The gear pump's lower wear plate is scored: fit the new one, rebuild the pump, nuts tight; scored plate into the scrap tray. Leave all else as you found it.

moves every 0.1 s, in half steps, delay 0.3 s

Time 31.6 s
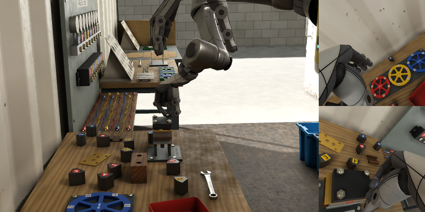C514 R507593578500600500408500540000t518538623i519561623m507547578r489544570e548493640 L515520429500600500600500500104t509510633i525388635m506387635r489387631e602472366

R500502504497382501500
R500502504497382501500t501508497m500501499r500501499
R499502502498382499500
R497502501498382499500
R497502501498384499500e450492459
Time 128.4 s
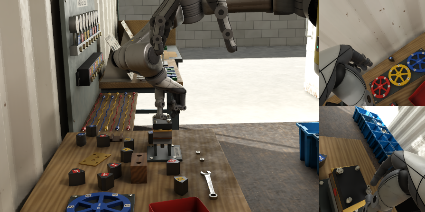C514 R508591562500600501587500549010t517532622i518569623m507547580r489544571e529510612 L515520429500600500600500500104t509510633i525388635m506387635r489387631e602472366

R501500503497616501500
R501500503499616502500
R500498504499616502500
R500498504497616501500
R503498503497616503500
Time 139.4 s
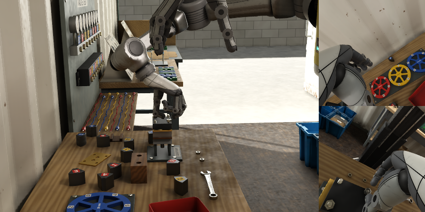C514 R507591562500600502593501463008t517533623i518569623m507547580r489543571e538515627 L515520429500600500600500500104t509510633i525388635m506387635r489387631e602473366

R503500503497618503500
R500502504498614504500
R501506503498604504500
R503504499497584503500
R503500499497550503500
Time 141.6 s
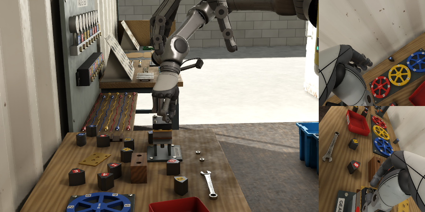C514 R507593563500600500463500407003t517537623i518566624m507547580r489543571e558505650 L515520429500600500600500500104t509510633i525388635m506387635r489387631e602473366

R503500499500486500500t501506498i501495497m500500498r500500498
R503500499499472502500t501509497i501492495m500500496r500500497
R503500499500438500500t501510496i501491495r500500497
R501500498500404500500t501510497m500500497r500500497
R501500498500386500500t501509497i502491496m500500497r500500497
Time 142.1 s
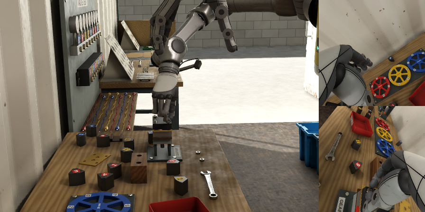C514 R507593563500600500471500404001t518538623i519563624m507547579r489543570e558509650 L515520429500600500600500500104t509510633i525388635m506387635r489387631e602473366

R502498496500382500500t501509497m500500497r500500497
R503498497500382500500t501509497m500500497r500500497
R503498497503382499500t501509497m500500497r500501497
R505498498503382499500
R505498498504382502500t501509497m500500497r500501497
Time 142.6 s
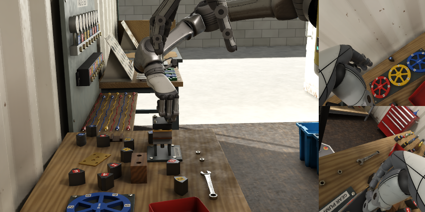C514 R507594563500600500549500413000t518539622i519563624m507547574r489544566e549517640 L515520429500600500600500500104t509510633i525388635m506387635r489387631e602473366

R505498498504382502500e445474411
R504498500504382502500
R506498501504382502500t501510497m500501498r500502499
R506500502504382502500
R504498502504382502500
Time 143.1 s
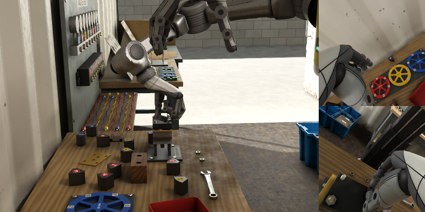C514 R508593562500600499599500511000t518539622i519563624m507547569r489545561e531514616 L515520429500600500600500500104t509510633i525388635m506387635r489387631e602472366

R503498503504382502500
R503498503502382501500
R503500503501382503500
R503500503501382503500e501448498
R503498503501382503500
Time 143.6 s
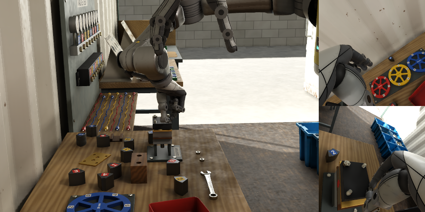C514 R508594562501600499538500592000t518539622i519563624m507548568r489547560e527504607 L515520429500600500600500500104t509510633i525388635m506387635r489387631e602472366

R500498504499382502500
R500498504499382502500
R500498504499382502500
R501498503499386502500e535450554
R501496503499412502500
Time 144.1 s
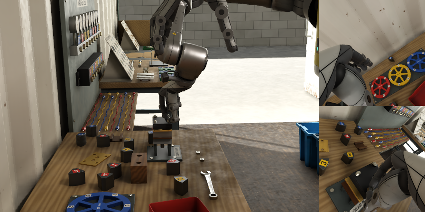C514 R508594563500600500438500578000t518539622i519563624m507548568r489547560e530491612 L515520429500600500600500500104t509510633i525388635m506387635r489387631e602473366

R502492501497440501500
R502490501498464499500
R502484501498476499500
R502480501497486501500
R501478503499492502500
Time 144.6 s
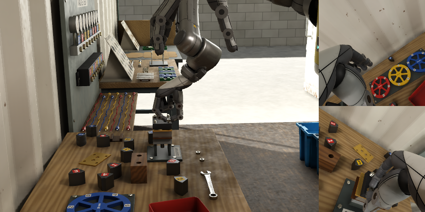C514 R508593563500600500401500514000t518539622i519563624m507548568r489547560e536482622 L515520429500600500600500500104t509510633i525388635m506387635r489387631e602472366

hold
R504494502
hold
hold
R503500519498524499500
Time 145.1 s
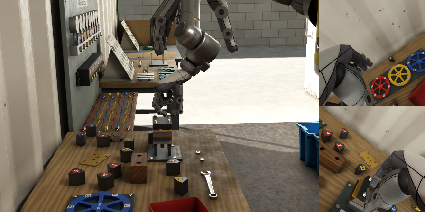C514 R508589563500600500400500501000t518539622i519563624m507548568r489547560e539478625 L515520429500600500600500500104t509510633i525388635m506387635r489387631e602472366

R504500537498550499500
R505500559500578500500e493520497
R504498576502600501500e491522496
R505500585503614499500e492528499
R506500587501620498500e496530505
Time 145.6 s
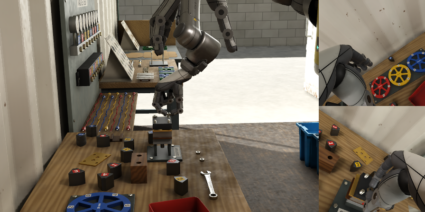C514 R508589568500600499403500525000t518539622i519563624m507548568r489547560e539480626 L515520429500600500600500500104t509510633i525388635m506387635r489387631e602472366

R506500587500622500500
R504500587502620501500
R506506583503620499500
R504512576501620498500
R502522566501620498500e509546519
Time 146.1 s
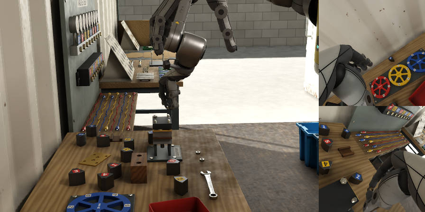C514 R509589589499600499473501596000t518539622i519563624m507548568r489547560e540487629 L515520429500600500600500500104t509510633i525388635m506387635r489387631e602472366

R501534555500620500500e505554513
R500546541500618500500e507562514
R501558529500618500500e508574512
R501572518500618500500e512580512
R501582509499618502500
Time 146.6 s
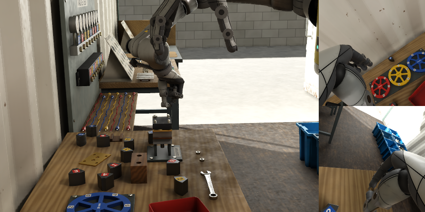C514 R509595606500600500573500568000t518539622i519563624m507548568r489547560e543500635 L515520429500600500600500500104t509510633i525388635m506387635r489387631e602472366

R501580503499610502500
R502576501499598502500
R502562501499564502500
R502544501498528504500
R501522498498508504500
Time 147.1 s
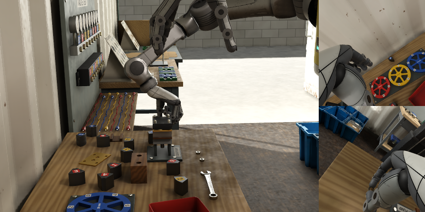C514 R509613610501600501598499479000t518539622i519563624m507548568r489547560e547517638 L515520429500600500600500500104t509510633i525388635m506387635r489387631e602472366

R503508499
hold
hold
Rt502507497i501493497m500501500
Rt501502499i500498499m500501500
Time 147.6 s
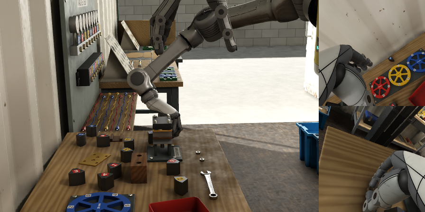C514 R509623610500600500587500450000t518539622i519563624m507548568r489547560e550525640 L515520429500600500600500500104t509510633i525388635m506387635r489387631e602472366

Rt500499500i500501500m500499500
Rm500499500
Rt500499500
Ri500501500
Rt500497500i500503500
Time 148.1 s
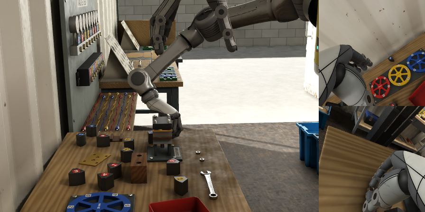C514 R509623610500600500587500451002t518538622i519564624m507548568r489547560e550525640 L515520429500600500600500500104t509510633i525388635m506387635r489387631e602472366

Rt499495500i499505500m500500504r500499503
Rm500499506r500499506
Ri499501500m500499509r500499506
Rm500500507r500499506
Rm500500506r500498505e489490491
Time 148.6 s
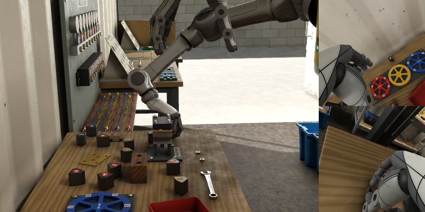C514 R509623610500600500587500451006t517535622i519568624m507547568r489546561e550525640 L515520429500600500600500500104t509510633i525388635m506387635r489387631e602472366

Rm500500502e481478488
Rm500500502r500499502e478474484
Re479474482
R501486498500506500500
R501468498500518500500
